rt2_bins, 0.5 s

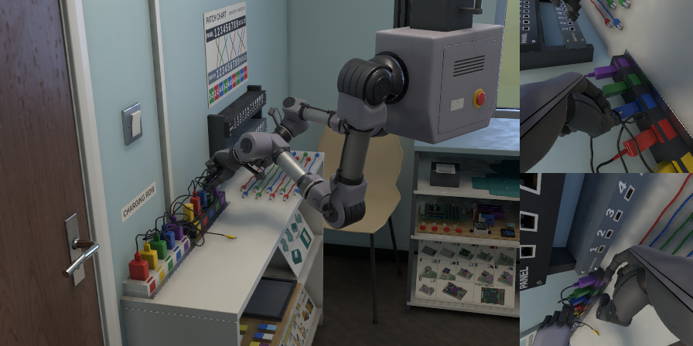R 619 125 132, -32 94 -8, 59 13 -80, 9, tips 16 29 108, 22 63 109, 5 44 74, -11 40 66, -27 38 59. L 544 345 113, 38 68 -62, -81 58 14, 0, tips 25 -37 124, 21 -51 119, 5 -52 124, -11 -32 67, -26 -32 61. Base. Camera -946 1319 785, 74 -58 -34, -63 -78 -3

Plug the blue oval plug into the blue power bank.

0 128 128 128 128 128 128 229 128 128 128 128 128 128 128 128 128 128 128 128 128 128 128 137 117 134 128 128 128 255 128 128 128 128 128 128 128 128 128 128 128 128 128 128 128 128 128 128
